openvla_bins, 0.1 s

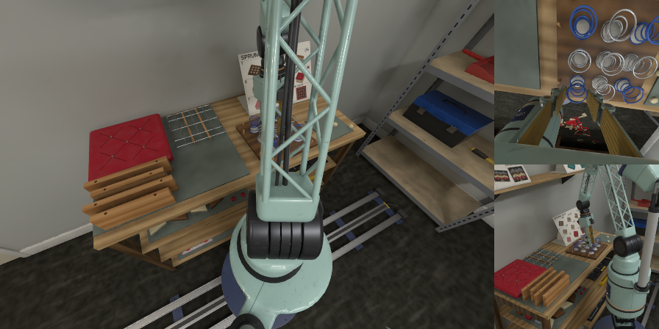R 112 -129 793, 10 75 66, 90 -35 26, 54. Base. Head -58 54. Camera 687, 0 -59 -81

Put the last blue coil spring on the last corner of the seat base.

128 130 131 128 128 128 60 128 128 128 128 128
